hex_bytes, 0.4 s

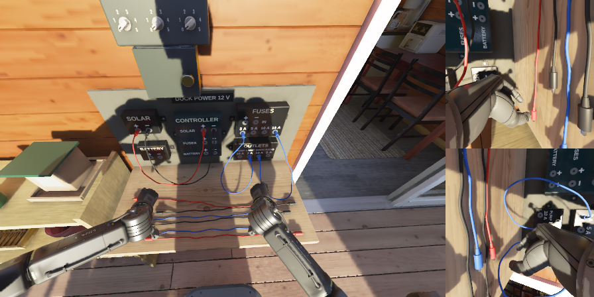R 166 589 318, 61 72 34, -49 0 87, 12, tips 12 22 104, 13 57 105, 5 37 62, -9 34 55, -18 32 50. L -303 601 299, -64 72 26, -37 0 -93, 12, tips 12 -22 104, 13 -56 105, 6 -37 62, -8 -33 56, -18 -33 50. Base. Camera 654, 0 71 70, 100 0 0

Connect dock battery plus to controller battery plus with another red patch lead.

8937FF87A96E80A97ED9380080080080080080080080080080080080080080080072871A93B61B7FF5E5D89800800800800800800800800800800800800800800800800800800
